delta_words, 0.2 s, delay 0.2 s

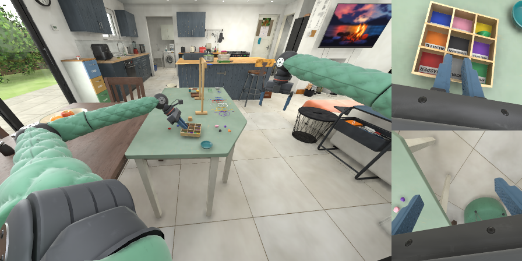R 416 279 666, 0 100 0, 78 0 -63, 110. L -64 430 685, 64 76 -7, -10 0 -99, 16. Camera 469, 0 56 83, 100 0 0

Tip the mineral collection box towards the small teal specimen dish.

R right 0 tipaway 0 L right 4 up 43 away 2 tipaway 3 cw 8 tipleft 16 open 3
